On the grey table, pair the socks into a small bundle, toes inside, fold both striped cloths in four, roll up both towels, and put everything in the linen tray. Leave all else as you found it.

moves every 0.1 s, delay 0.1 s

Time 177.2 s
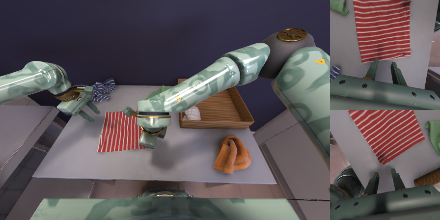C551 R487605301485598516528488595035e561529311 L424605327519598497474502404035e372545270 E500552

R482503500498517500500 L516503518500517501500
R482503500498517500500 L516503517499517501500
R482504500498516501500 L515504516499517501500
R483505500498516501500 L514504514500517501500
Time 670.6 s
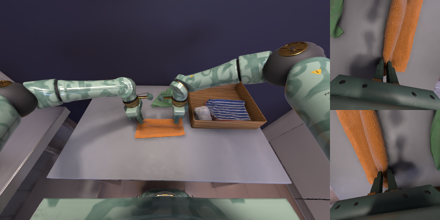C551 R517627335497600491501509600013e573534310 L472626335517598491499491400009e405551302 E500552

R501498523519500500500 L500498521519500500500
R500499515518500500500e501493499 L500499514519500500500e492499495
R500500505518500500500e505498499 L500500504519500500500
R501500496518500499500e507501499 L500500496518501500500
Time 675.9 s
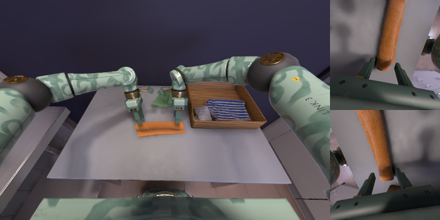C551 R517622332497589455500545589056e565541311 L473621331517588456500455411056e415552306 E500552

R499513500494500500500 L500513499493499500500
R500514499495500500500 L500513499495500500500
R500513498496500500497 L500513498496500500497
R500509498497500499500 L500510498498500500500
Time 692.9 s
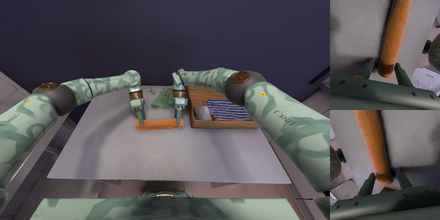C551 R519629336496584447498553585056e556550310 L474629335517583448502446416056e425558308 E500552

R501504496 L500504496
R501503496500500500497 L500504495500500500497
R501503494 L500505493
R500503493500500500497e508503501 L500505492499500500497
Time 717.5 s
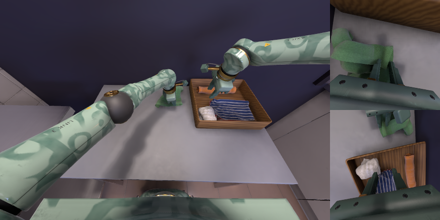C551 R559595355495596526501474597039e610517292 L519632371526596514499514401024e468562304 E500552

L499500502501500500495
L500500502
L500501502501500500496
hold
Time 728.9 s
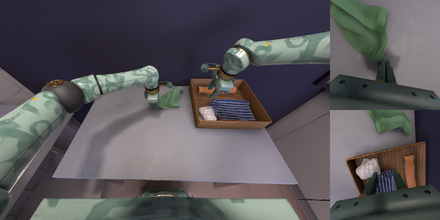C551 R559595355495596526501474597039e610517292 L492624357509600505498505400001e431557309 E500552

L499490498502500499500
L498480497503500498500
L497472497504500498500
L498470496504500498500
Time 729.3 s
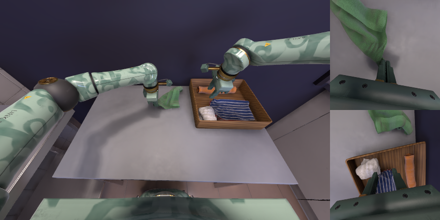C551 R559595355495596526501474597039e610517292 L491618356510599508499508400001e428555309 E500552

L498467495504500498500
L497466495504500498500
L496465495504501499500
R500499499 L496465494504501499500
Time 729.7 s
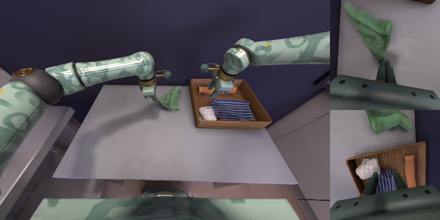C551 R559595355495596526501474597039e610517292 L490605354513598514499515401001e422548309 E500552

R501498497499500502500 L495464493504500498500
R501497494499499505500 L494464492504500497500
R502495489498499507500 L493462490504501498500
R503493485498499507500 L492461488504501498500
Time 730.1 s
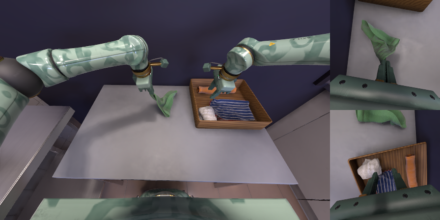C551 R560594353490596525501475597039e612517290 L488589351516597521499521402001e415540307 E500552

R504492483498498506500 L490460487504500498500
R503492481498498506500 L490461487504500498500
R503492481498499506500 L490461487505501498500
R502493481498499507497 L491461486505501497500
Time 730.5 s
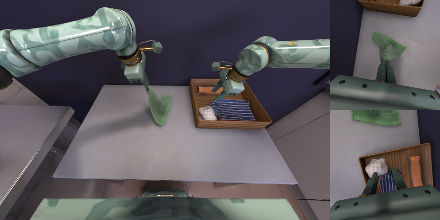C551 R561591346481596522501478598039e619518284 L483573346519594527499528404001e408531304 E500552

R499494482498498509500 L491461485504501497500
R495495482497498510500 L491461484504501498500
R492495482497498511500 L491460483504501498500
R491495483497498511496 L491461483504501498500
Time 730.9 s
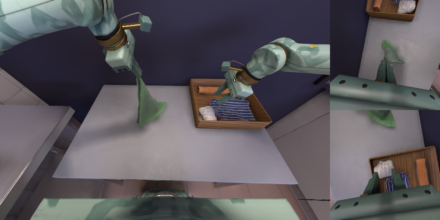C551 R560589338468593518502481598036e625521277 L479556340523591533499535406001e401523299 E500552

R491496484497498511500e507506490 L492465484505501498500
R492497487497498510500 L494472487504500498500
R495498492498499506500 L497484493502500499500
hold
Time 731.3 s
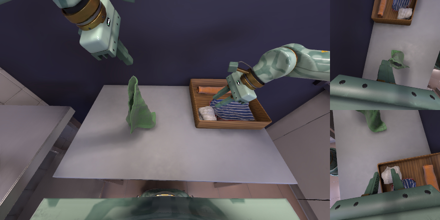C551 R557588333454588514501485599032e629524272 L476543334526588539499540409000e396516293 E500552

L500500500
hold
hold
hold
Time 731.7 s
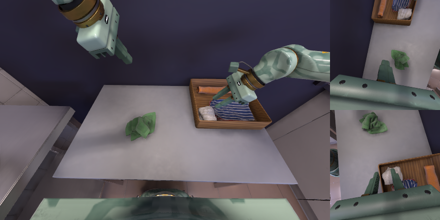C551 R556588332454588513501486599032e629525272 L476543333526588539499540408000e395515293 E500552

hold
hold
R490502502501493498500 L497510495498497500510
R480505504502486497500 L493521490496495500500
R473507506502483496500 L489529487494494500500
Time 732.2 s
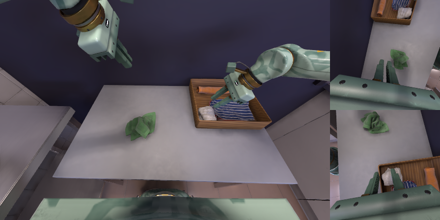C551 R554588333454588511494485599032e628525274 L475546332525589538501539408010e395516293 E500552

R470508508502483495503 L487533485494494500505
R468508508502483495500 L487535483494494501500
R466508508501483496500 L487537482494494501505
R465509508502483496500 L487538482494494500500
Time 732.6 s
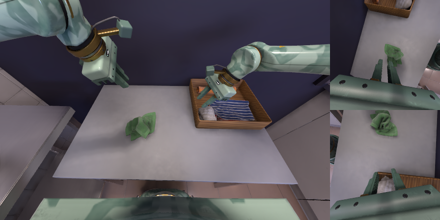C551 R541592336459591502469484594035e617523287 L470560326521592532509531405020e390521290 E500552

R465510509502483496500 L487539483494494500505
R465510508502483496500 L489539483495494501500
R466511508502483496503e458501524 L491538484495494501505
R469512508502484496500 L493536487494494501500
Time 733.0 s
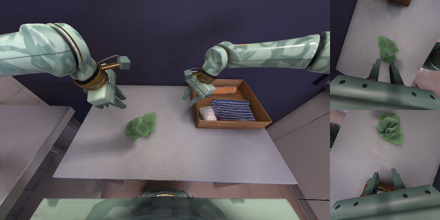C551 R526596340465594494445485582037e602524299 L465577319518595527518523404030e386528288 E500552

R471511508503484496500 L495533489494494500500
R473512507504483496500 L497532491496494500500
R474514507504483497500 L498530492497495501503
R475517506504483497500 L499530493497496501500
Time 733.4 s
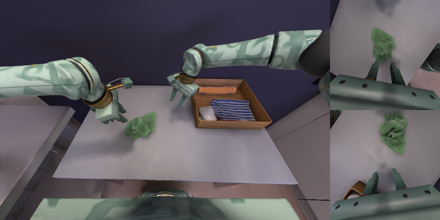C551 R513602343473596490426486566038e585526307 L463591315516596521526517405033e384536287 E500552

R475518506505483497500 L500530494497496500500
R476519506505483497500 L500530494498496500500
R476520506505483497500 L499529494498496500504
R478521506505483497500 L499528495498496500500
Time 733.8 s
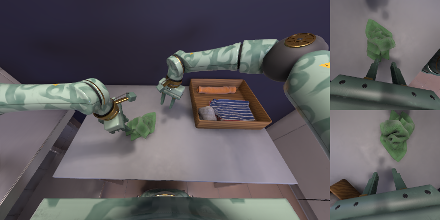C551 R503610346480597490411487544038e570531310 L463604313514597518532513406037e385543288 E500552

R479520506505483497500 L500527495498496500500
R480518505505483498500 L500525495497496501500
R482516505505484498500 L500522496497496501503
R484514505505484497500 L500519497498496500500
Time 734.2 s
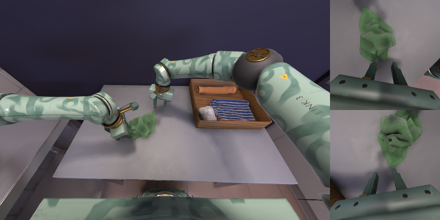C551 R494618349486599492403488519038e556537311 L463616311512598515537509408040e386549288 E500552

R487512503504484497500 L500516497498497500500
R492507501503490498500 L499509498499498500500
hold
hold
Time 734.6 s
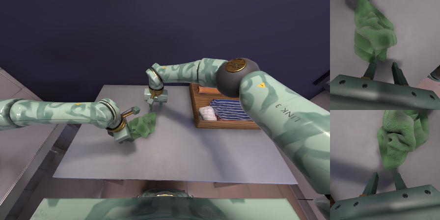C551 R489623350491599495400491501038e546542309 L463621310512598513541507409040e387553288 E500552

hold
hold
hold
R499506499500500499500 L502508501499497501500
R497513499500500498500 L504516503498494501500
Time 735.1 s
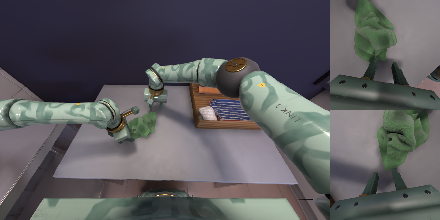C551 R489623350491599495400491502038e546542309 L463621310511598513541507409040e387553288 E500552

R497518499500500498500 L504520503498493502500
R497518499500500498500 L503519502498493502500
R498515498 L502516501
R499512499 L501513500
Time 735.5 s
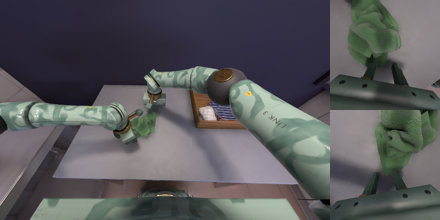C551 R488630350494600494400494502038e541547308 L464630312508599511550505414040e391557291 E500552

R500510500 L500510499
R500507500501500500495 L500507500500500500493
R500504499
R499501499500500499491 L500501500499500499493
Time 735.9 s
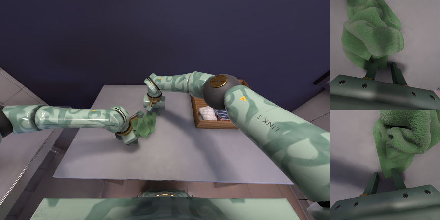C551 R488634350494600495400494502033e540551307 L464633312508599511550506414033e392560291 E500552

L499502500
R498501500500500499495 L499502501499500499494
R497501500 L498502502
R497501500500500499493 L498502503499500500494
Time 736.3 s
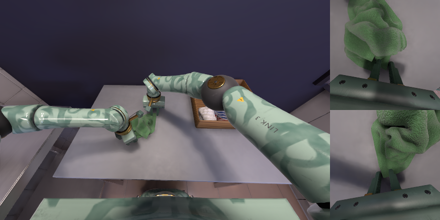C551 R487634350495600495400495502022e538551306 L464633313509599510550505414022e392559290 E500552

R496501500 L498502504499500500500
R496502500500499499495 L498502504499500500494
R496502500 L497502504
R496501499500500499496 L497502503499500499496
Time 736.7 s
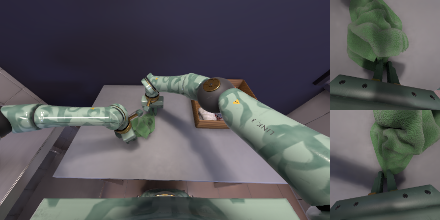C551 R486634350496600495400496501011e536552305 L464633314509599510550504414012e392559290 E500552

R496502499 L497503503
R497502500500500499495 L497503502
L498503502499500500500
R498502499499500499500 L498503502
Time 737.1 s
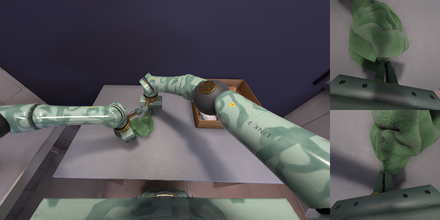C551 R484634350497600495400497501003e533553304 L463633315510599509550503414007e391559290 E500552

L498503501499500500500
R499501500 L499502500499499500495
R501495500 L499496499
R503488499 L500489498
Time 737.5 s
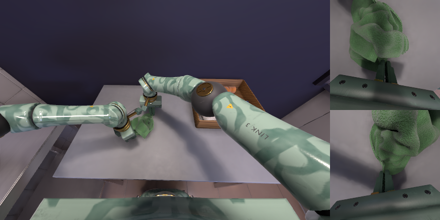C551 R484634350498600495400498501003e531553303 L463633315510599508551502414003e391559290 E500552

R505482499 L502483496
R505480499 L503481496
R503487499 L502487497
hold
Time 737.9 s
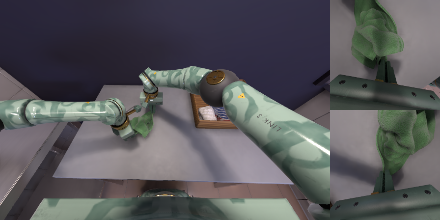C551 R486627350498600495400498501003e536547306 L463626314510599508551502414003e390556290 E500552

hold
R501499500
hold
hold
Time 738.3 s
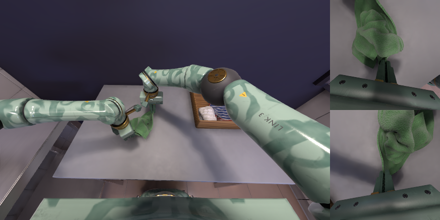C551 R486626349498600494400498501003e537546306 L463626314510599508551502414003e390555290 E500552

hold
hold
L501499499
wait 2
L500500500
hold
R502495498500504500500e507498503 L500495499500502500500
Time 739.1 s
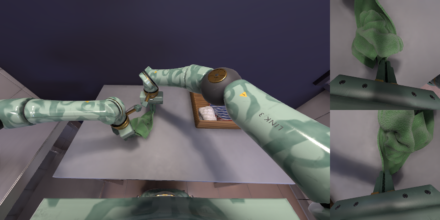C551 R486626350498600494400498501003e537546306 L464626314510599508551502414003e390555290 E500552

R505487495501510500500 L499486498500504501500
R508478492500515500500 L498479498500506501500
R511473490500516501500 L498474497501507501500
R512471489500517501500 L498472496500507501500
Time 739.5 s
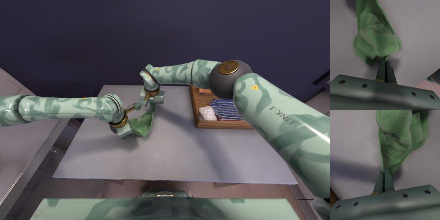C551 R488621348497600496401498514003e543541308 L463621313509599507546502411003e389552290 E500552

R512470489500517501500 L498470496500506501500
R513469488499517500500 L498469496500506501500
R514469486499517500500 L498469496500507501500
R514469485500517500500 L499470496500507501500
